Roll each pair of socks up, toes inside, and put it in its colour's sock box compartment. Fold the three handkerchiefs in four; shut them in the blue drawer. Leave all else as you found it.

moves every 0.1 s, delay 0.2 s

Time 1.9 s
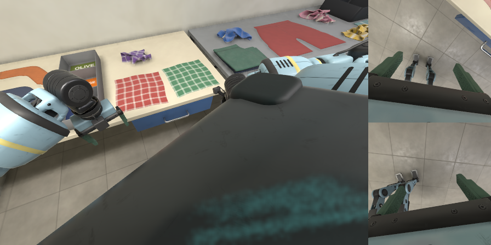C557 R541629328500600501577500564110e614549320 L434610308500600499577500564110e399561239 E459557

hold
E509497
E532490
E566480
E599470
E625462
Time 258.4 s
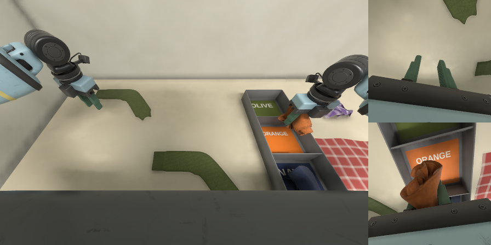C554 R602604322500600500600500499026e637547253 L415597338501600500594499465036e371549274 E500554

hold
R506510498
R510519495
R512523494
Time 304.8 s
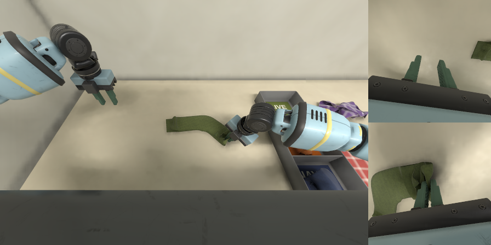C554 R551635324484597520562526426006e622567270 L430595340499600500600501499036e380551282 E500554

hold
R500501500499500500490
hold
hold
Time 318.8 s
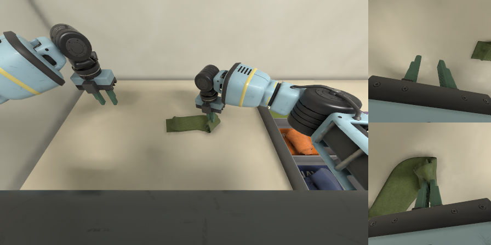C554 R532625343525596488582472450005e573560299 L430595340499600500600501499036e380551282 E500554

R492508505497495493500
R492510504497496493500
R493509503498497494500
R495507502499498496500
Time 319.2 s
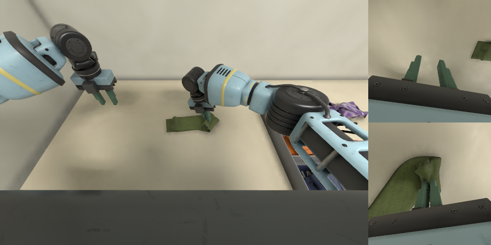C554 R529627345536592485581461456005e563561300 L430595340499600500600501499036e380551282 E500554

hold
hold
hold
hold
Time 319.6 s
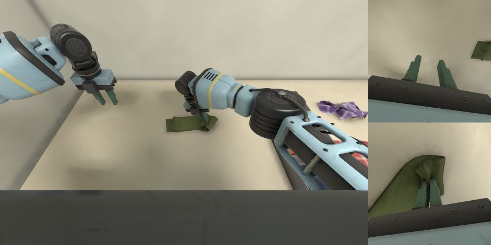C554 R527630346543589484580455460005e554563299 L430595340499600500600501499036e380551282 E500554

hold
hold
R499500501500500500510
R497499502500499500520
R496499502
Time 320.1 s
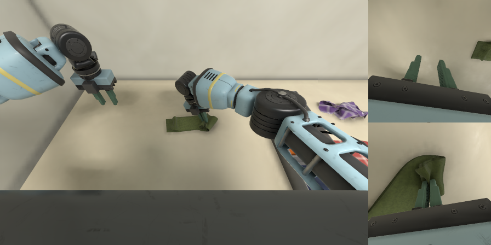C554 R527630346542589484580455460012e554563299 L430595340499600500600501499036e380551282 E500554

R496498502
hold
hold
hold
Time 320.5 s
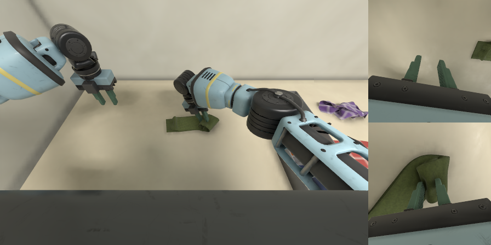C554 R525629347542589485580455460025e552562299 L430595340499600500600501499036e380551282 E500554

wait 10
R499500500500500500504
R495497502501501501500
R492493504502501504508
R493488503504501509500
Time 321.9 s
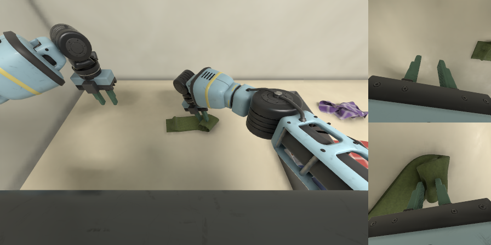C554 R525629347542589485580456460029e551562299 L429595340499600500600501499036e380551282 E500554

R498484501505500513503e539488506
R503482499506500515500e548487504
R505481498506501516503
R506485497506502516500
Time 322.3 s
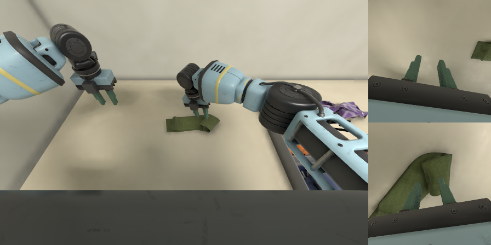C554 R523623348526596492586473457036e565558301 L430595340499600500600501499036e380551282 E500554

R507490497506502515500
R508495496507504514500
R510497496507506514500
R512498494507507514500
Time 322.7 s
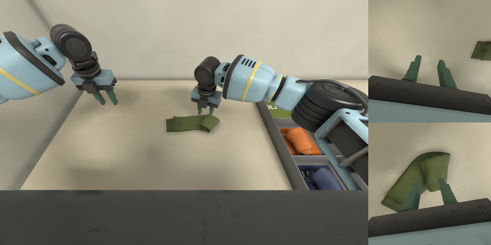C554 R526618346504600502588497452039e584558298 L430595340499600500600501499036e380551282 E500554

R514497494507507514500
R515498493507506514500
R516498492507506513500
R514499493505505511500
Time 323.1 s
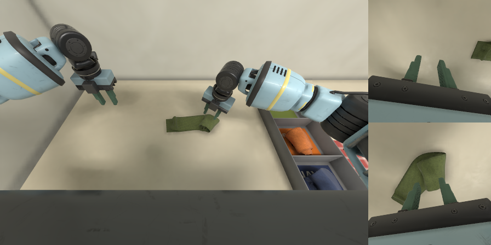C554 R532617344484598513581521445039e602561289 L430595340499600500600501499036e380551282 E500554

R510499495504504508500
R505500497502502504500
hold
hold
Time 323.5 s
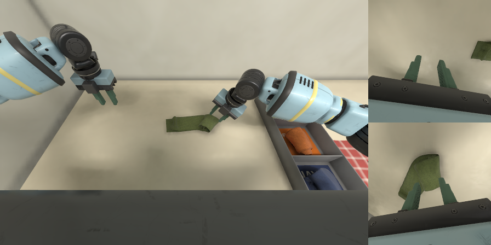C554 R536616341474594521574534442039e612563282 L429595340499600500600501499036e380551282 E500554

hold
R500504501500501501500
R500509501501501502500e502501498
R500514501502502502500
R499517502503503503500
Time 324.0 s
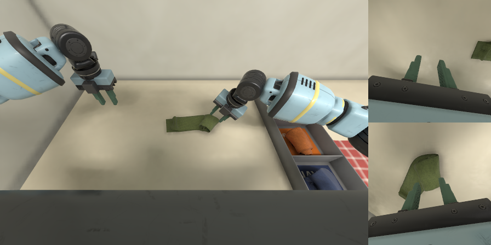C554 R536617341473594521574535442039e612564282 L430595340499600500600501499036e380551282 E500554

R499520501502503503500
R500520501502502503500
R500519501
R500519501
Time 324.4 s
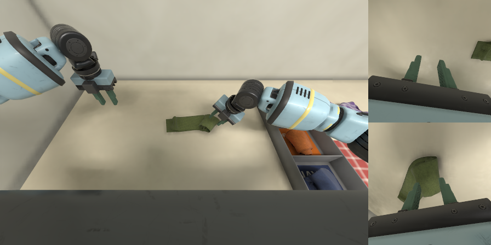C554 R536624342470592525570539441039e612567280 L430595340499600500600501499036e380551282 E500554

R499515500
R500511500
R500506500
hold
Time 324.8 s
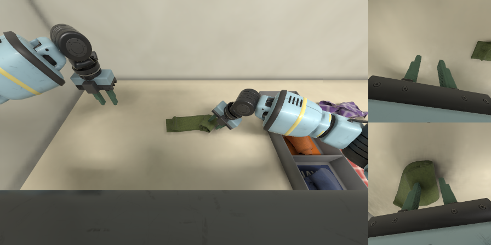C554 R536632342469591526570540441039e612571279 L430595340499600500600501499036e380551282 E500554

R500500500500501500500
hold
hold
hold
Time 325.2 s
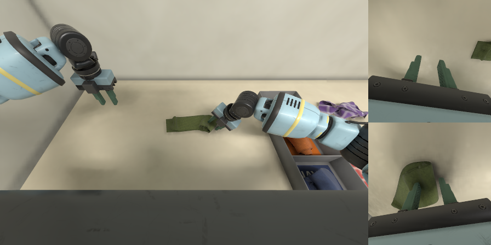C554 R536633342469591526569541440040e612571279 L430595340499600500600501499036e380551282 E500554

R500501500
hold
R499502500
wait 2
R500501501500500500492
R499502501
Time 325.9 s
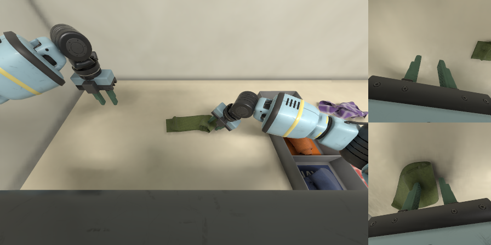C554 R536634342469591526569541440039e611572279 L430595340499600500600501499036e380551282 E500554

R498501501500500500491
R498500502
R498501502500500500490
R498501502
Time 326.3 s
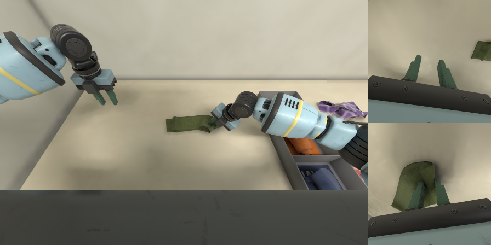C554 R535634343469591526569541440023e611572279 L430595340499600500600501499036e380551282 E500554

R498501502500500500493
R497501502500500500493
hold
R498501501
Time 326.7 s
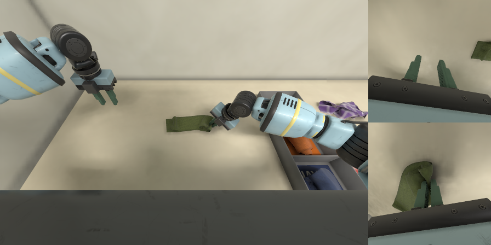C554 R534634344469591527569541440007e610572280 L430595340499600500600501499036e380551282 E500554

hold
hold
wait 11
R500498501498498497500
R499495502497497495500
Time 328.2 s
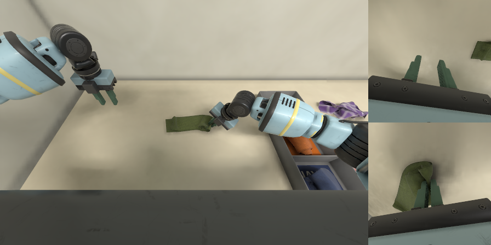C554 R534634344469591527569541440007e609572280 L430595340499600500600501499036e380551282 E500554

R497491503495495493500
R497488503493494491500
R496486503493493490500
R495489502494492489500
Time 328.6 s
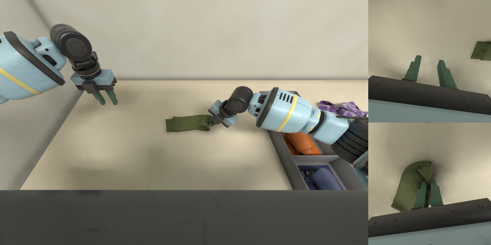C554 R533632344474594521574534442007e606570283 L430595340499600500600501499036e380551282 E500554

R494490502495490489500
R492490503497489490500
R491491503498489490500
R490492502498488490500
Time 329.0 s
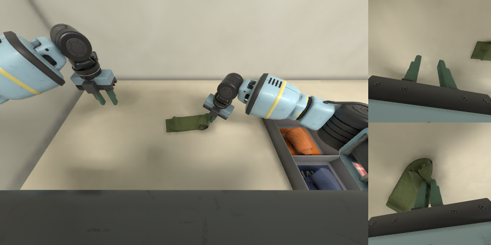C554 R531626346488599509586514450007e595564292 L430595340499600500600501499036e380551282 E500554

R488492501498488490500
R487493501498489491500
R489496500498491492500
R492497500498494494500
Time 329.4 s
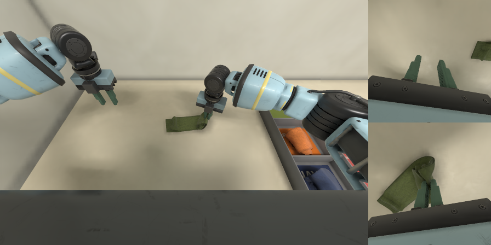C554 R526623347502600505594500466007e584561297 L430595340499600500600501499036e380551282 E500554

R496498500499497497500
hold
hold
hold
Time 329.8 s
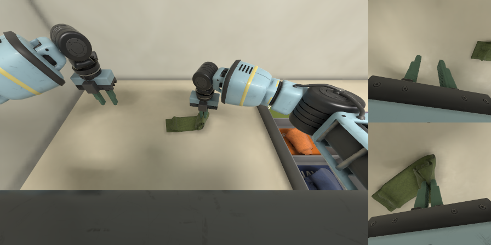C554 R523621347509600503596492473007e580559298 L430595340499600500600501499036e380551282 E500554

hold
hold
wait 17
R497501501500497498500
R494501501501494496500
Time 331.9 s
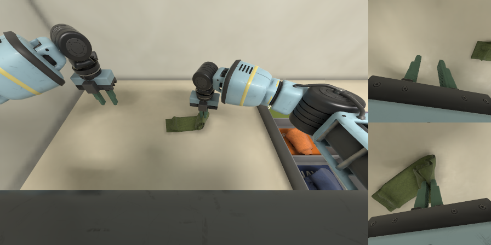C554 R523621347509600503596493473007e580559298 L430595340499600500600501499036e380551282 E500554

R491501501502491494500
R490501502502489492500
R489502501501488491500e477494504
R488503501502488491500e478494503
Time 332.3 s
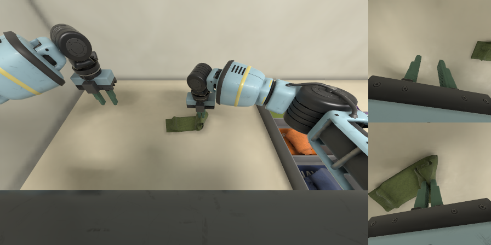C554 R520622347516598506598485485007e574559300 L430595340499600500600501499036e380551282 E500554

R489504501502488491500
R490505500502488491500
R490505500502489492500
R490507500502491494500
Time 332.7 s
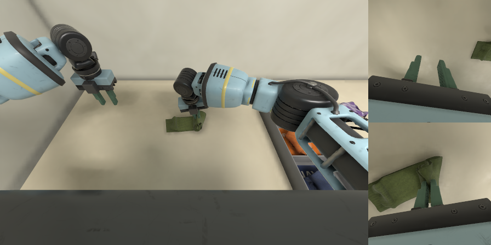C554 R515624348528595513596472501007e564557301 L430595340499600500600501499036e380551282 E500554

R490509500502492494500
R490510499502493495500
R492509499502494496500
R495507499502495497500
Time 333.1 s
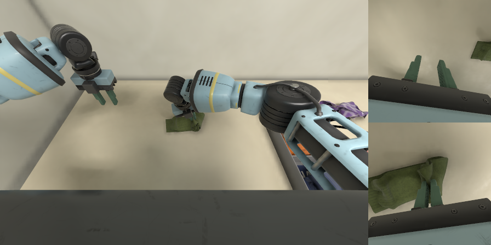C554 R511627348534592518592464511007e559558301 L429595340499600500600501499036e380551282 E500554

R498504500
hold
hold
hold
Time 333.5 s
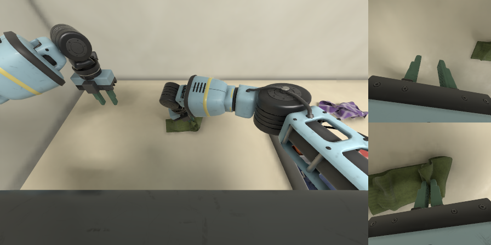C554 R510629348537590522590460515007e555559300 L430595340499600500600501499036e380551282 E500554

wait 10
R498499499500500499506
R496499499500500499519
R496498499
R497498500500501500500
R498499500
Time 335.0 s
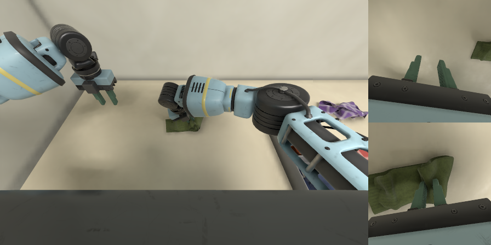C554 R509629347537590522590459515026e554559300 L430595340499600500600501499036e380551282 E500554

hold
hold
hold
hold
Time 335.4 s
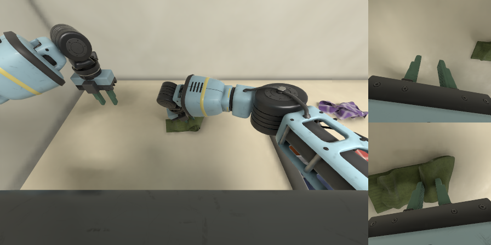C554 R508628347537590522590459514026e553559300 L430595340499600500600501499036e380551282 E500554

R495496499499500502505
R491492498499499506510
R494486499497500510500
R500481500494501513505
R504479501493501515500e528490503
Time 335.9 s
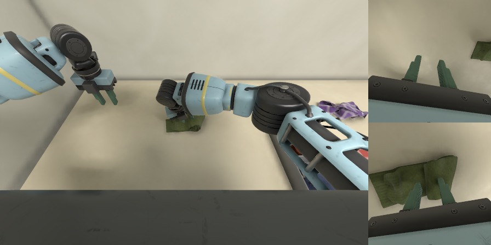C554 R506625347530593520593467516036e556558301 L430595340499600500600501499036e380551282 E500554

R506480502493501516500
R507486503494504516500
R508493502495506515500
R510497502496508514500
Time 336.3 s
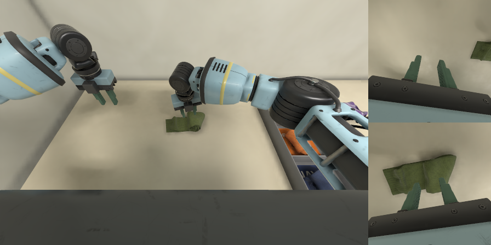C554 R508617348508599510598491515041e568556301 L430595340499600500600501499036e380551282 E500554

R512497503497509514500
R514498503497510514500
R516499503497510514500
R517499503497509514500
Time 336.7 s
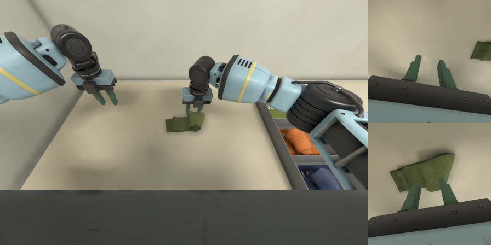C554 R513616348488599506599512502041e581559298 L430595340499600500600501499036e380551282 E500554

R518499503497509513500
R516499502498508511500
R512499501499505508500
R506499501499503504500
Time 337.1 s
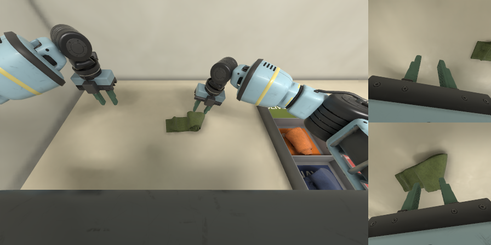C554 R520615349470595505594531488041e593563293 L429595340499600500600501499036e380551282 E500554

hold
hold
hold
R500505499500501501500
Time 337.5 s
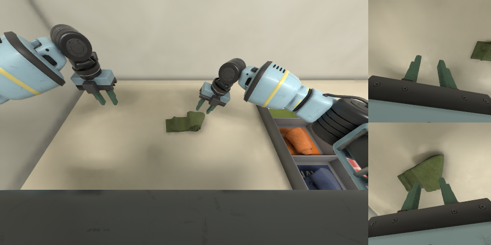C554 R521615350466594505593534486041e595564292 L430595340499600500600501499036e380551282 E500554

R499510498500504502500e505503498
R499516498501507503500
R499518498501508504500
R499520498501508504500
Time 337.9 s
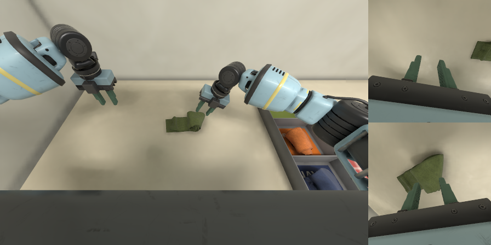C554 R521618349465593507592536482041e596565291 L430595340499600500600501499036e380551282 E500554

R500520499501508504500
R500521500501506503500
R500521500
R499517500
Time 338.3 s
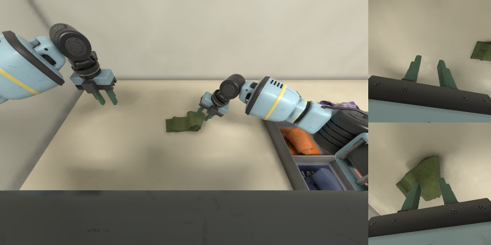C554 R521626348460591513587542472041e598570288 L430595340499600500600501499036e380551282 E500554

R500512500
R500506500
hold
hold
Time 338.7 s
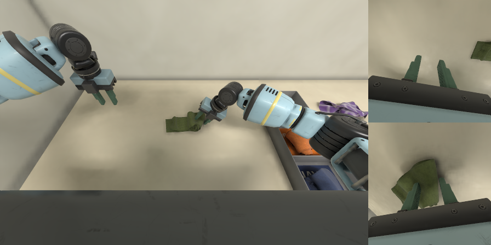C554 R521633348460591513586542472041e598574287 L430595340499600500600501499036e380551282 E500554

hold
R500501500
R500502500
hold
R499502500
hold
R499502500499500500492
R498502500
R497501501500500500490
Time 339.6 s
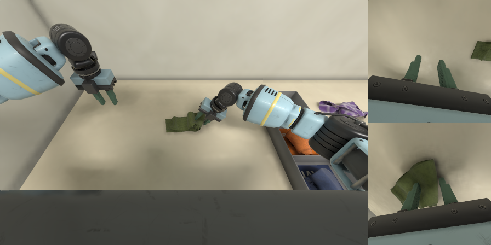C554 R521633348460591513586542471033e597574287 L429595340499600500600501499036e380551282 E500554

R497501501
R498501501500500500490
R497501501
R497501501500500500493
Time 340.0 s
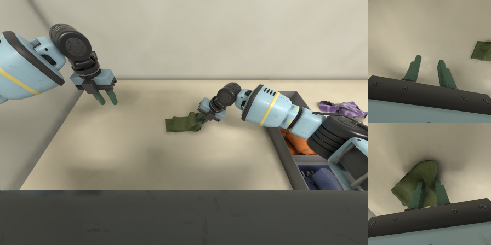C554 R520633349460591513586542471014e596574288 L430595340499600500600501499036e380551282 E500554

R497501501500500500493
R497502500
hold
R499501500
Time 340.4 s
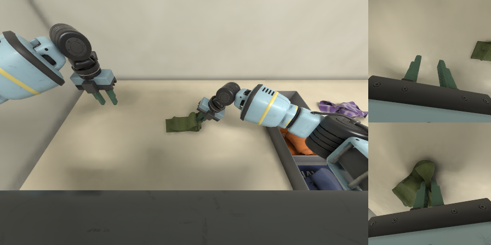C554 R519633349460591513586542471009e595574288 L430595340499600500600501499036e380551282 E500554

hold
R499502500
hold
hold
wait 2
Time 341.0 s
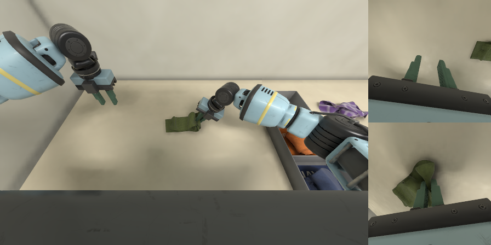C554 R518633349460591513586542471009e595574288 L430595340499600500600501499036e380551282 E500554

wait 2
R499498501500499497500
R498494502499498494500
R496490503499496490500
R494486503499495487500
R493485501499494487500
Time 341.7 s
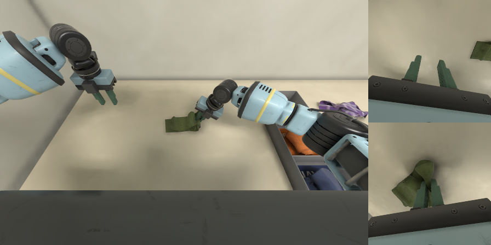C554 R517631350467594511590535474009e591572291 L429595340499600500600501499036e380551282 E500554

R493486499499494487500
R492488498500493489500
R490488498502493490500
R489490496502492491500
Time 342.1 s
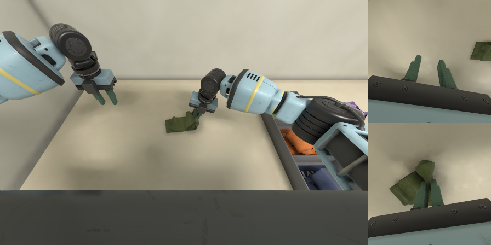C554 R514625350484598508597517482008e582565296 L430595340499600500600501499036e380551282 E500554

R487490495501492491500
R486491495501492491500
R484492495502492491500
R487495496502494493500
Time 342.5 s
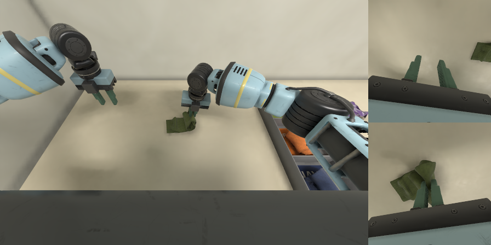C554 R509621348496600509600504493008e574561299 L430595340499600500600501499036e380551282 E500554

R490497496501495495500
R495498498
hold
hold
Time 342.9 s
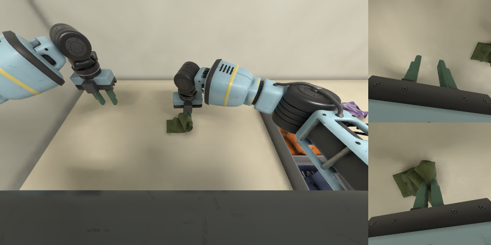C554 R504619347503599511600497501008e568559300 L430595340499600500600501499036e380551282 E500554

hold
hold
hold
hold
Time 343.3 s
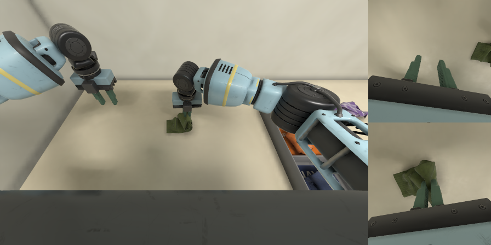C554 R504619347503599511600497500008e568559300 L430595340499600500600501499036e380551282 E500554

hold
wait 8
R497500499501498498500e494495501
R493501499501497496500
R489501499502495494500
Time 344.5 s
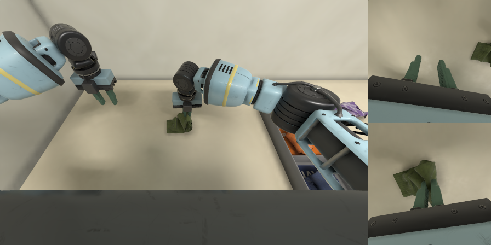C554 R504619347504599511600495501008e567558300 L429595340499600500600501499036e380551282 E500554

R487503498503493492500
R486502498503493491500
R486503498503493491500
R488504498503493491500
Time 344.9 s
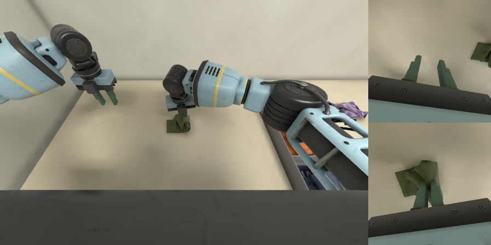C554 R499620346514598515598485510008e558557301 L430595340499600500600501499036e380551282 E500554

R488504498503493492500
R489505498503494493500
R489507498503495493500
R489510498502496494500
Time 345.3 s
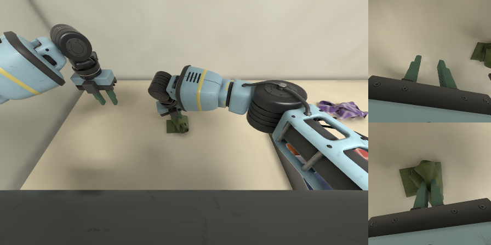C554 R494622346524595521594472518008e549557300 L430595340499600500600501499036e380551282 E500554

R490510498502496495500
R492509498502497495500
R494507499501498496500
hold
